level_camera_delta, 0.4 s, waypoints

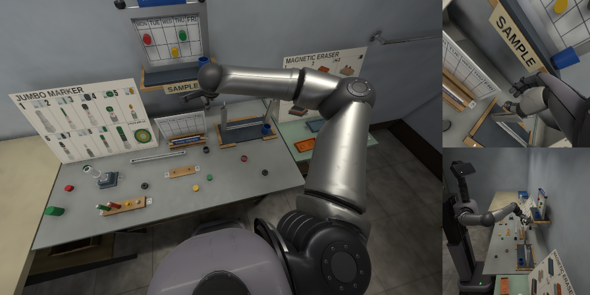R -56 403 430, 0 100 0, -21 0 98, 17, tips 13 25 104, 20 54 105, 5 55 105, -8 34 55. Base. Head -12 59. Camera 1411, 0 86 52, 100 0 0

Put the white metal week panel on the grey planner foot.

R410521481501498501501t500499500i500501500m500500500r500500501 B500500500
